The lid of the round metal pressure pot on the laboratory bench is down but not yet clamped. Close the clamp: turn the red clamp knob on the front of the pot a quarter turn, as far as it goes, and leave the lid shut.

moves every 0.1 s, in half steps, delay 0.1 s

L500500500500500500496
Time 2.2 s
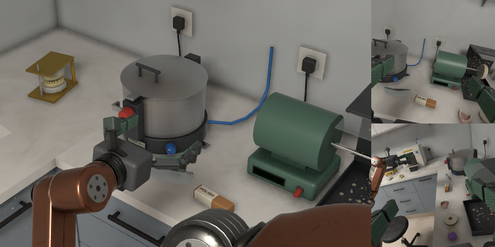C534 R636668464414519547548502588138e704681350 L493677502550515585585507449138e457730386

L490506507500500497500
L478518520497500492488
L459534538494500486500
L441548554491500480486
L431558564489502476500
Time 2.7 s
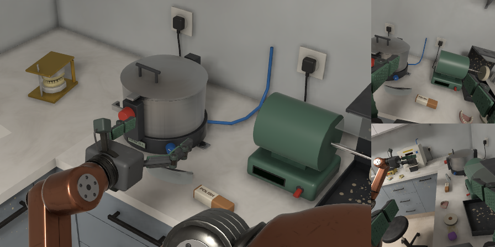C534 R636668464414519547548502588138e704681350 L488681507551514585586500448124e458731387

L427562568489500473486
L430562571489500473500
L430560571489500476486e509510555
L430560574489500476500
L431560575489498476487
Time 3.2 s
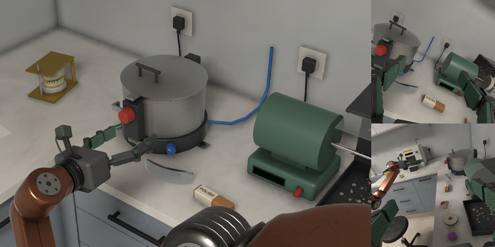C534 R636668464414519547548502588138e704681350 L472695524556510583582478447101e460733397

L434560578488498475500
L437560578488498475487
L440558581488498475500
L443558584489498476487
L449556589489498476500e500478593
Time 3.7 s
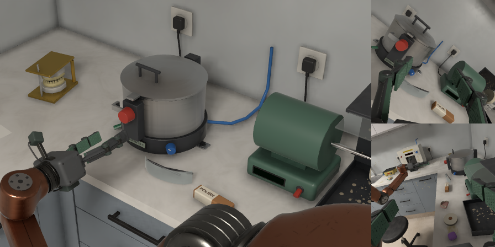C534 R636668464414519547548502588138e704681350 L455711545558504581574455450079e459731419

L454556595488498475500e501472600
L466548591488498478500e503466599
L478540584488498481500
L491526568491498486500
L499516551493498490500
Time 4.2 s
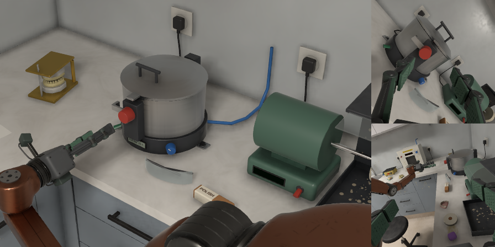C534 R636668464414519547548502588138e704681350 L448722565559500581563438453075e460723441

L502508532496498496500
L502504516497498497500
L500500503
hold
hold
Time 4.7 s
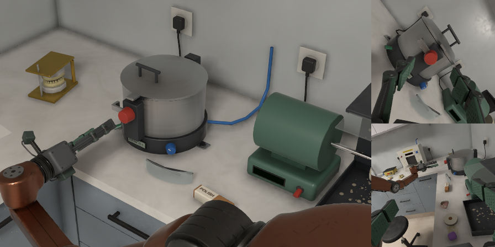C534 R636668464414519547548502588138e704681350 L448723569559500581562436455075e461721445

L504500504500500500494
L519504526
L538508553500500500488
L553510572499498501500
L554508576
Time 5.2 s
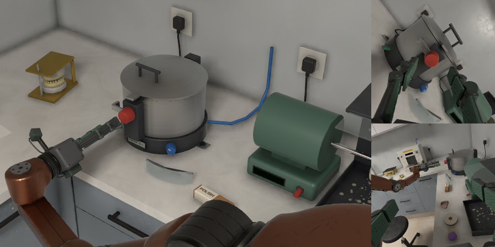C534 R636668464414519547548502588138e704681350 L453724575559500581562435455063e463720449

L544502564
L531498546500498500460
L518500525500500500460
L509500511500500500460
L503498503499500501460
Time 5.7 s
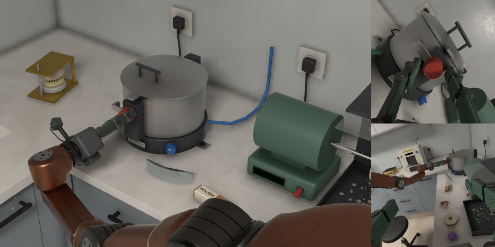C534 R636668464414519547548502588138e704681350 L461725587558500581562436455043e468715460

L500500500499500501460
L500500500500500500490
L500500500500498500490
L500500500500500500490
hold
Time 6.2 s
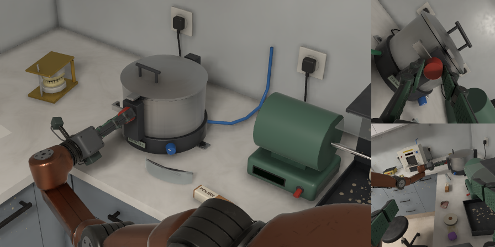C534 R636668464414519547548502588138e704681350 L462725587558500581562436456038e468715460

hold
hold
L500500500519500529500
L500500500541500558500
L500500500560500585500e509504503
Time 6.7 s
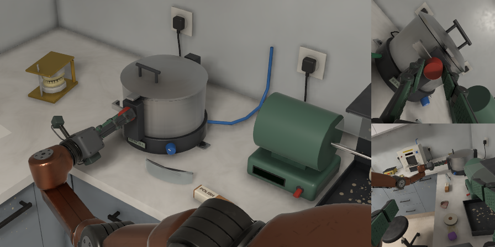C534 R636668464414519547548502588138e704681350 L462725587558500581569446451037e468715460

L500500500566500596500
L500500500571500600500
L500500500571500600500
L500500500566500596500
L500500500560500587500
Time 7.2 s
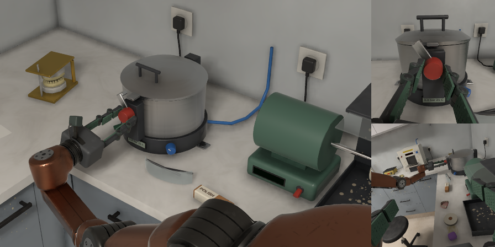C534 R636668464414519547548502588138e704682350 L462725587558500581576537446037e469716460

L500500500546500568500e506498506
L500500500532500547500
L500500500518500525500
hold
hold
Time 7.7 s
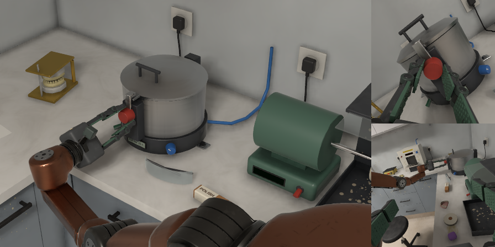C534 R636668464414519547548502588138e704681350 L462725587558500581552577463037e470716461

hold
L500500500503500506514
hold
hold
L500498500
hold
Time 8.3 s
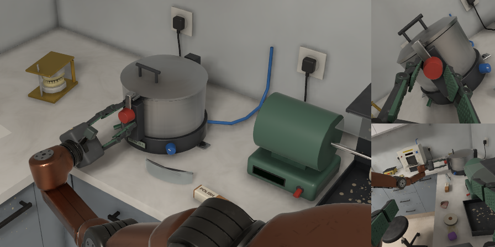C534 R636668464414519547548502588138e704681350 L462725587558500581551578464051e470716461

hold
L496500493501500501533
L487500479
L472500460
L457498438
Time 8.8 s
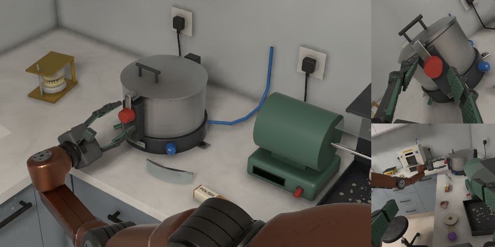C534 R636668464414519547548502588138e704681350 L460725585558500581550579464067e469716459

L447498422
L443498415
L450498425
L460498443
L476498464
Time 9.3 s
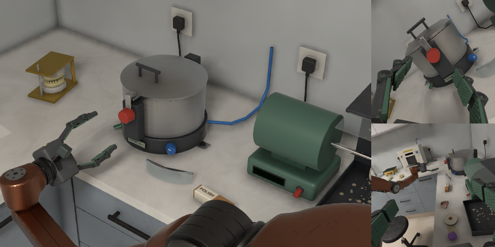C534 R636668464414519547548502588138e704681350 L448725568558501582550579464084e463722446

hold
hold
hold
hold
hold
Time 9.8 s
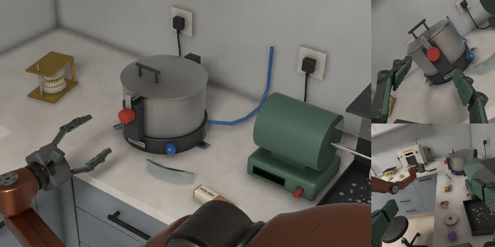C534 R636668464414519547548502588138e704681350 L446725565558500582550579464084e461723442

hold
hold
hold
hold
hold
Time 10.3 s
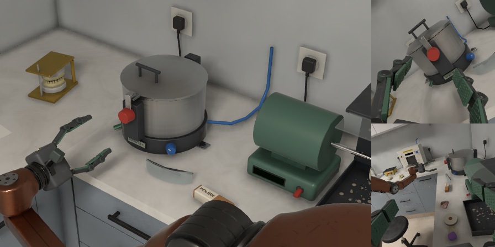C534 R636668464414519547548502588138e704681350 L446725565558500581550579464084e461723442

done
